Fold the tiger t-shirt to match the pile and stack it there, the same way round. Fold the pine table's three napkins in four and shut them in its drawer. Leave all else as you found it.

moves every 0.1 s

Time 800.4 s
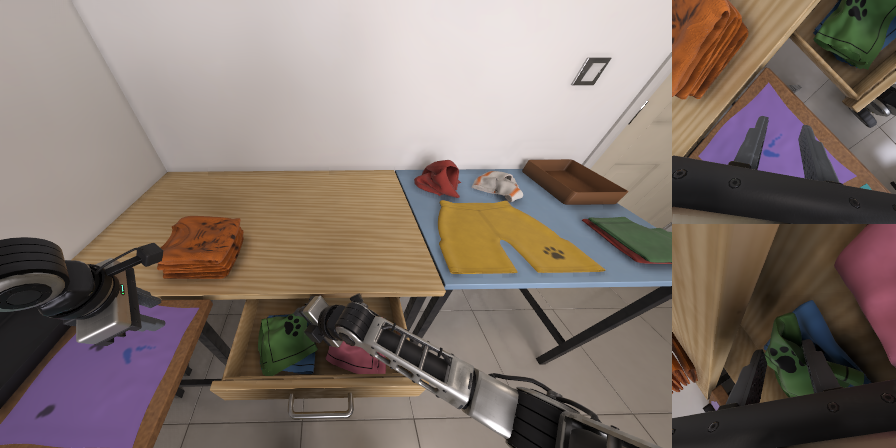C541 R479646321443573538560568458042e571600261 L417603303500596526552523418036e371533235 E500542

R500492498
hold
hold
hold
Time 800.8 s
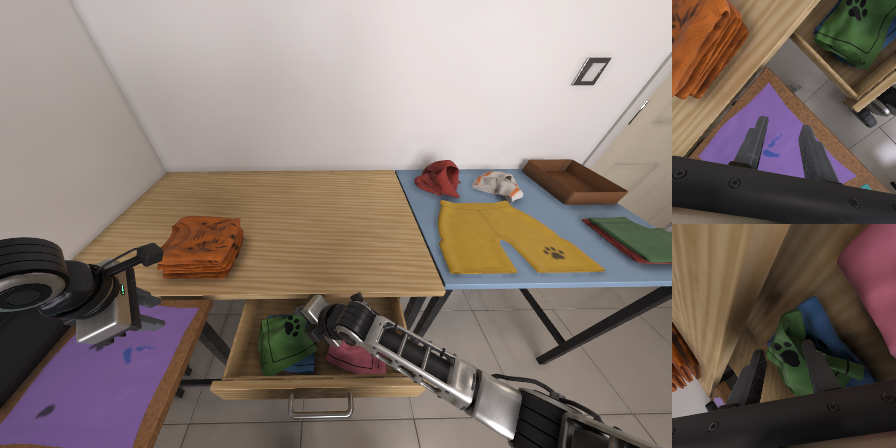C541 R479644321443573538560568458042e571600261 L417603303500596526552523418036e371533235 E500542

R496503502
R493507504
R493508505
R495507504
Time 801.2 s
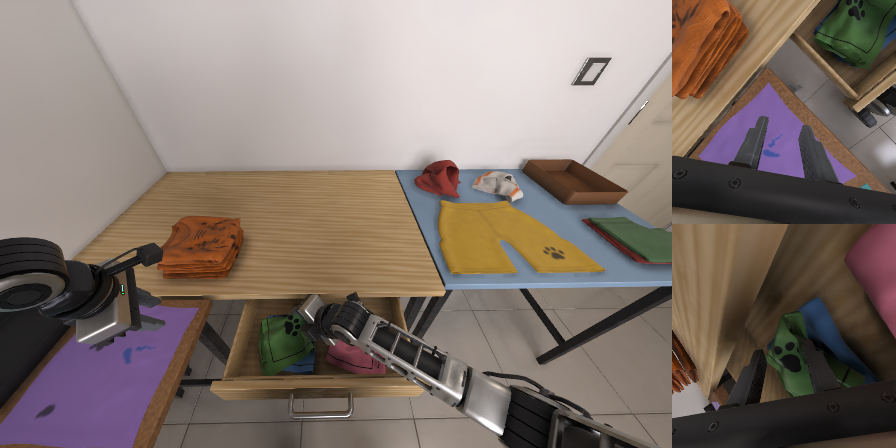C541 R477646322443573538560568458042e569600262 L417603303500596526552523418036e371533235 E500542

R495506503
R497505502500500500494
R499504500
R500503499500500500494
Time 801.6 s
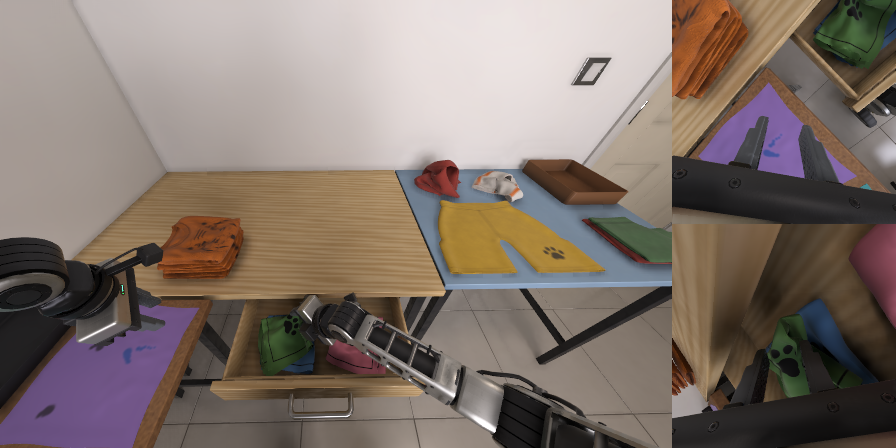C541 R476648323443573538560568459030e567600262 L417603303500596526552523418036e371533235 E500542

R501503499
R502502499500500500495
R502502499
R502502499500500500494
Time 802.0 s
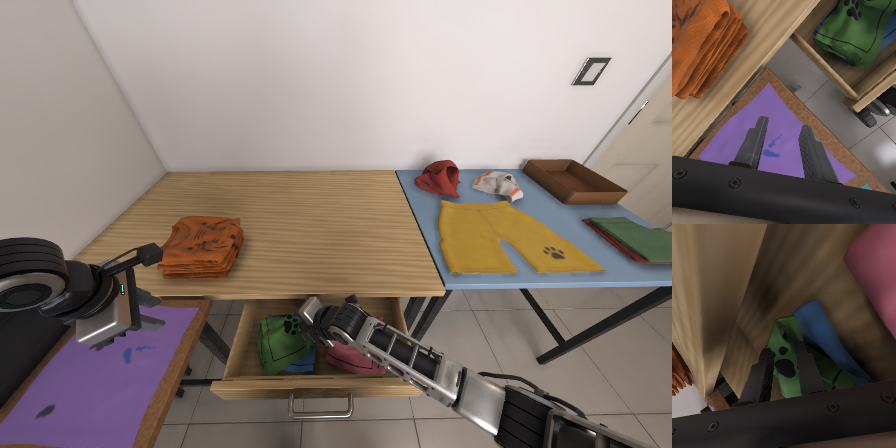C541 R476649322443573538560568459019e567600262 L417603303500596527552523418036e371533235 E500542

R503502498
R503502498500500500494
R503502498
R503503498500500500487
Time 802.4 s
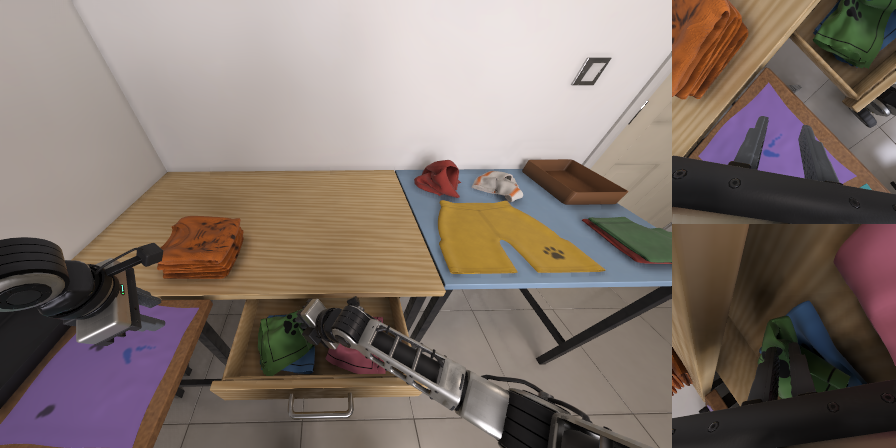C541 R478650322443573538560568459002e568600261 L417603303500596526552523418036e371533235 E500542

R503503498
R503503498
R502502499
hold
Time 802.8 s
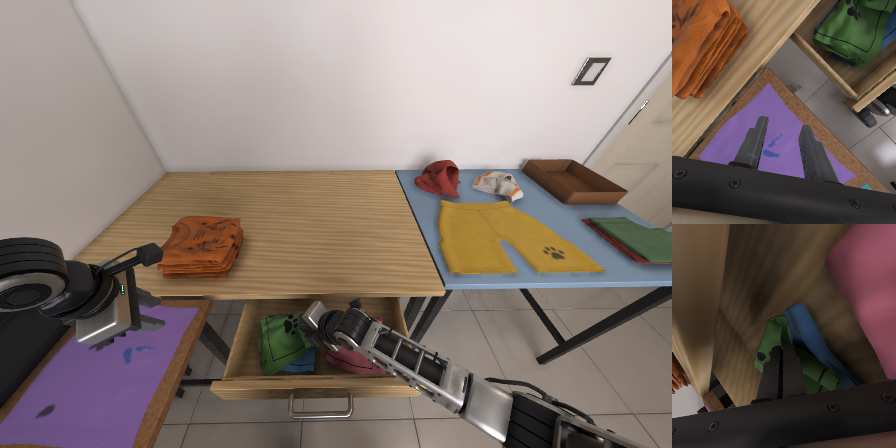C541 R479651321443573538560568459002e569600260 L417603303500596527552523418036e371533235 E500542

hold
hold
R500499500e502499503
R500497499
R500495499
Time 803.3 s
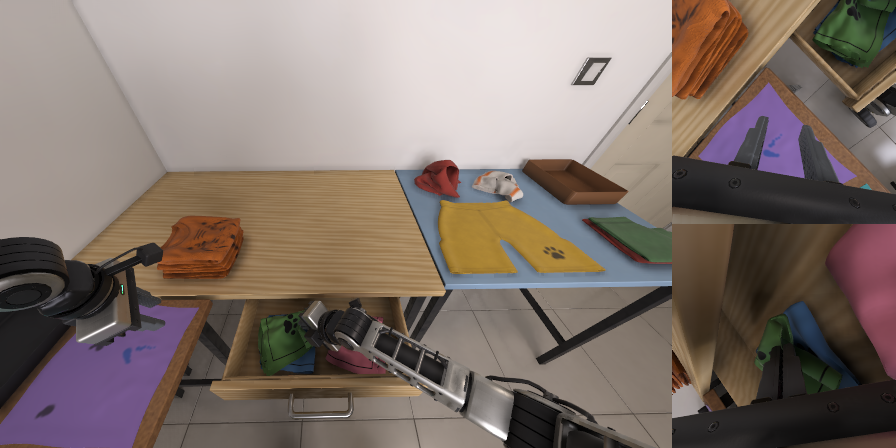C541 R479650321443573538560568459002e570600261 L417603303500596526552523418036e371533235 E500542

R500493498
R500490498
R499488498
R499486497
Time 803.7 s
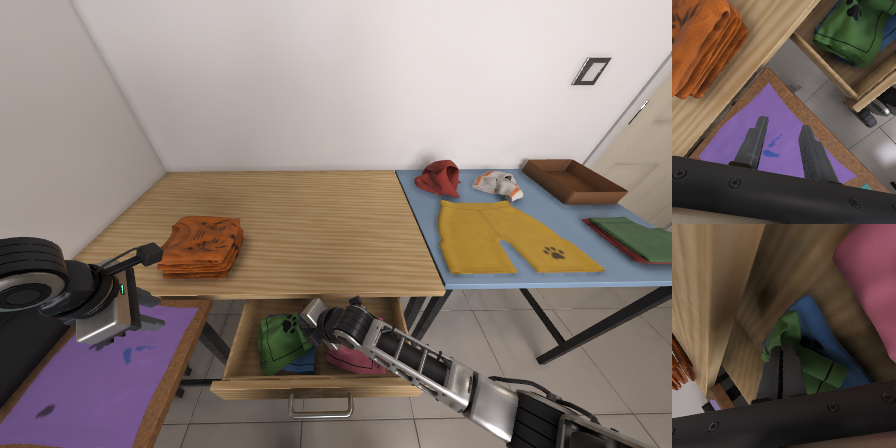C541 R479646320443573538560568459002e571600260 L417603303500596527552523418036e371533235 E500542

R499484496
R500483496
R500483496
R499489497
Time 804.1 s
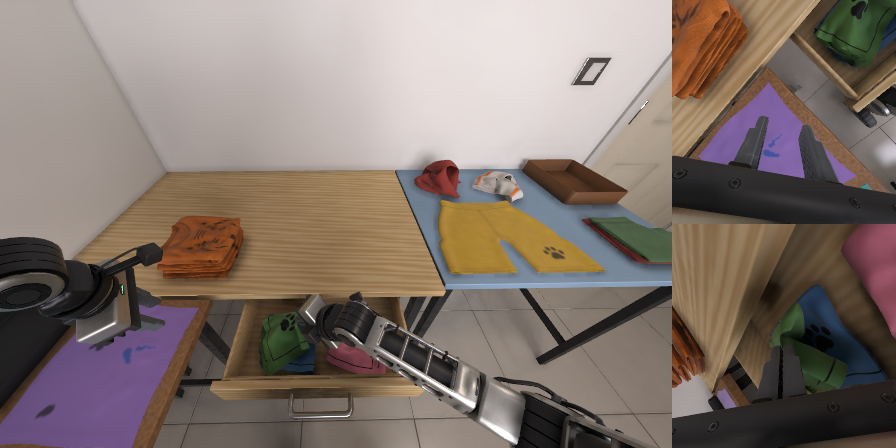C541 R479639318443573538560568459002e572600260 L417603303500596527552523418036e371533235 E500542

R499496499
hold
hold
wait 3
R501501505
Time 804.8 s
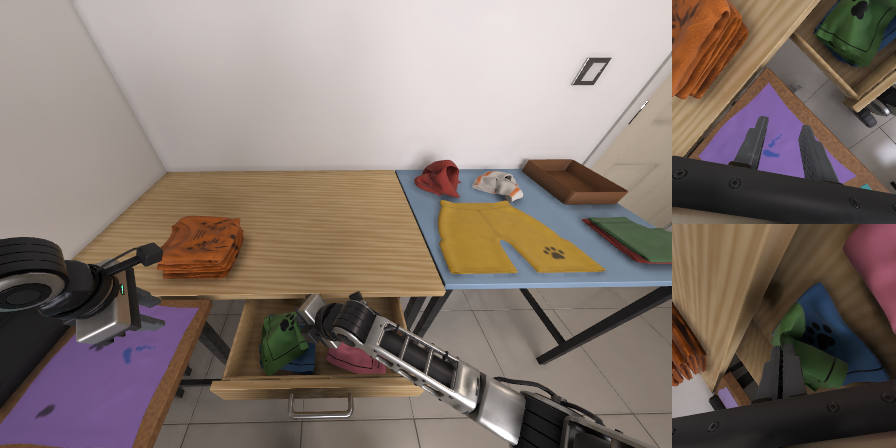C541 R478638318443573538560568459002e572600260 L417603303500596527552523418036e371533235 E500542

R502501509
R503501510
R502502508
R502506505e502497505
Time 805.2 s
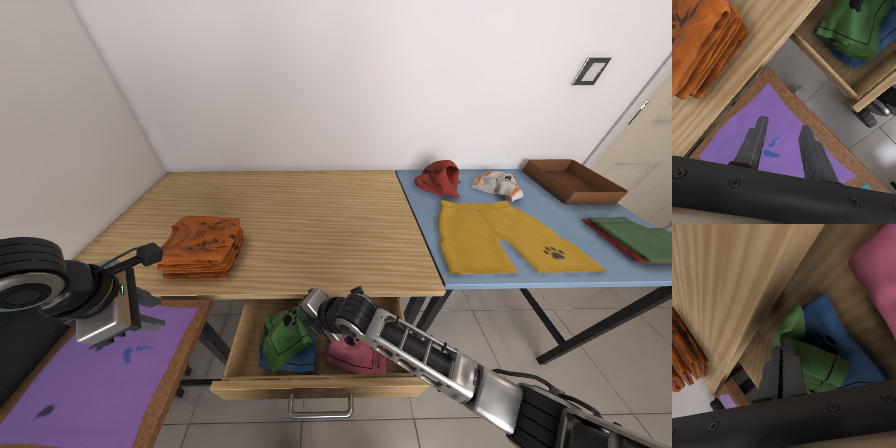C541 R479639322443573538560568458002e571599262 L417603303500596527552523418036e371533235 E500542

R502510503
R503513503
R503513501
R503510499500499499500
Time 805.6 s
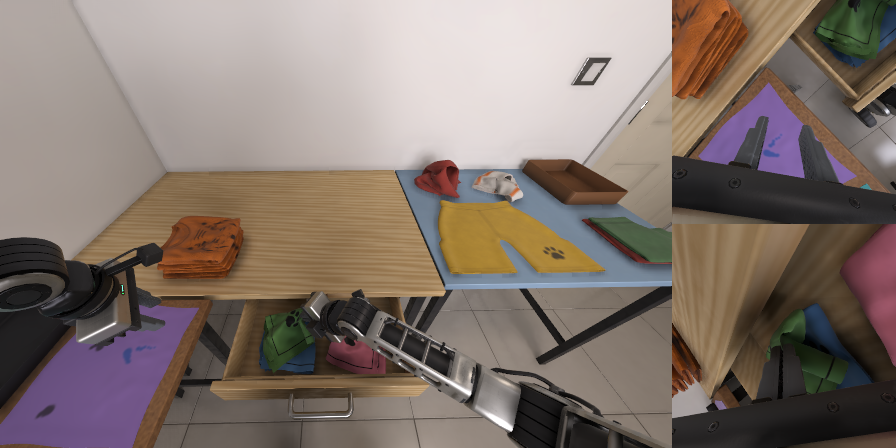C541 R480645323443573538560568459002e572599263 L417603303500596526552523418036e371533235 E500542

R503508497
R503507494499499499500
R503506492499498498500
R503505491499498498500
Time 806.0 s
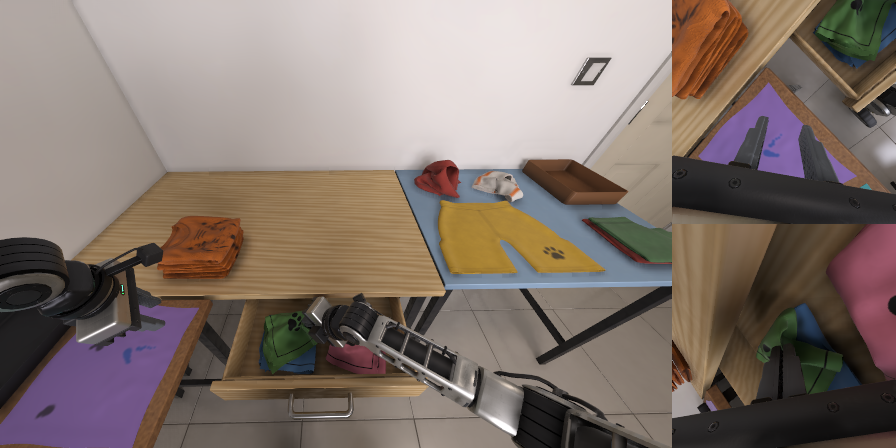C541 R482647320444575536563567460002e573599262 L417603303500596526552523418036e371533235 E500542

R503505491499498499500
R504505492499498499500
R503505493499497498500
R503505493499497498500
